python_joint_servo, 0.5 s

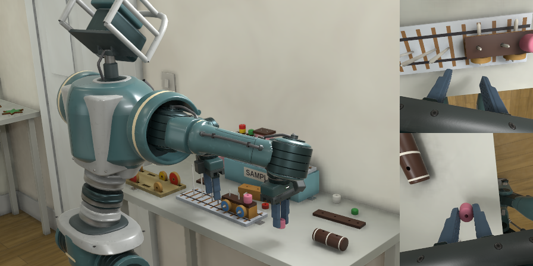R joints 75 72 -96 124 -105 76 -42, 348 -294 67, 0 0 -100, -100 -10 0, 23. L joints 68 15 -89 112 66 -93 83, 328 -16 74, 5 -3 -100, -23 -97 1, 49. Torso joints 429. Base. Camera -650 -1330 762, 56 78 -29, 80 -60 -6
right.servo_j([1.307, 1.250, -1.668, 2.156, -1.837, 1.332, -0.727])
right.gripper.move(0.023)
left.servo_j([1.186, 0.260, -1.551, 1.957, 1.146, -1.615, 1.443])
left.gripper.move(0.049)
torso.move(0.429)
base.move(0.000, 0.000, 0.000)

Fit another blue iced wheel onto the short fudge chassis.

right.servo_j([1.372, 0.821, -1.606, 2.129, -1.780, 1.491, -0.350])
left.servo_j([1.259, 0.796, -1.652, 2.342, 1.159, -1.404, 0.457])
